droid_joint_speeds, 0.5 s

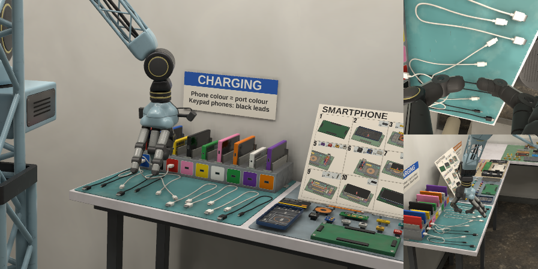R joints -10 57 -46 114 -106 -38 -74, 614 -266 96, 8 -4 -100, -98 18 -9, 18, tips 0 -22 158, 30 124 157, 0 20 160, -30 125 157. Torso joints 645. Camera -938 -542 495, 97 10 -20, 12 -99 5

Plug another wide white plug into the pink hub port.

[0.15, 0.07, 0.02, -0.13, -0.61, -0.22, -0.80, 0.88, 0.000, 0.000, 0.000, 0.000, 0.000, 0.000, 0.000, 0.000, 0.000, 0.000, 0.000, 0.000, 0.000]
